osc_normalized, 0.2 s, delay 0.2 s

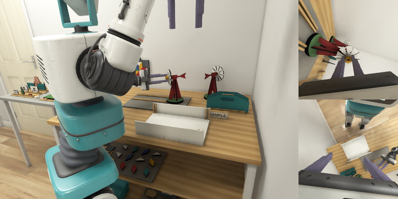R 431 -88 1301, 0 0 -100, 0 100 0, 128. L 636 296 981, 90 -43 0, 19 40 90, 26. Base. Camera -111 -643 1311, 50 78 -37, 82 -56 -7

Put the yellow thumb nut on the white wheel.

[0.000, 0.000, 0.000, 0.000, 0.000, 0.000, -1.00, -0.001, 0.002, 0.005, 0.207, -0.104, 0.007, 0.99, 0.000, 0.000, 0.000]
